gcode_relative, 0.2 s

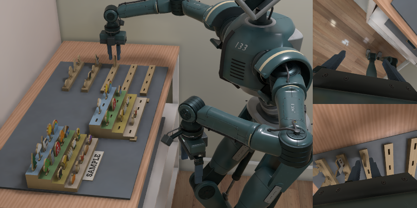R 403 -635 70, 0 0 -100, -90 43 0, 26. L 369 282 130, 0 0 -100, 0 -100 0, 110. Base. Camera 799 1442 1129, -23 -82 -53, -96 29 -2

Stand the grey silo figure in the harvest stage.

T1 G91 G1 X-0.1 Y0.6 Z-15.8 A0.0 B0.0 C0.0 S14.9
